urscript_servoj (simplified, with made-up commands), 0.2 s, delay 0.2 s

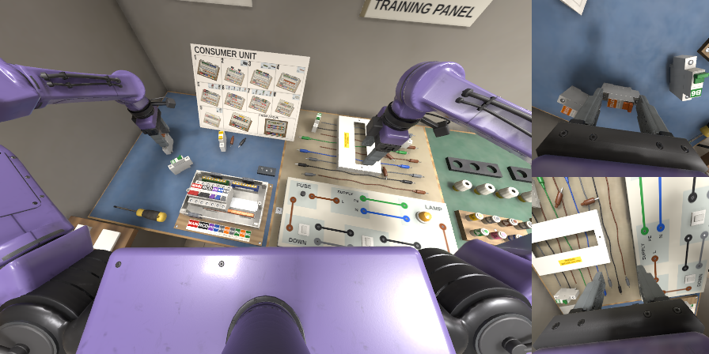R joints 125 77 63 125 -42 -113 6, 402 -299 190, -1 -1 -100, -98 20 1, 57. L joints 129 35 12 82 -24 -62 124, 555 389 73, -1 0 -100, -98 -18 1, 60. Torso joints 774. Base. Head 0 64. Camera 112 0 618, 44 0 -90, -1 -100 0
right: servoj([2.1837, 1.3362, 1.1071, 2.1825, -0.7335, -1.9734, 0.0971])
right: rq_move(101)
left: servoj([2.2485, 0.6060, 0.2172, 1.4384, -0.4160, -1.0766, 2.1645])
left: rq_move(93)
set_torso([0.774])
set_base([0.000, 0.000, 0.0000])
set_head([-0.0051, 1.1153])

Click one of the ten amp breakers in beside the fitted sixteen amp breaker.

right: servoj([2.1838, 1.3355, 1.1071, 2.1812, -0.7329, -1.9735, 0.0967])
left: servoj([2.2250, 0.6159, 0.2315, 1.4352, -0.4414, -1.0604, 2.1708])
set_base([0.000, 0.000, 0.0003])
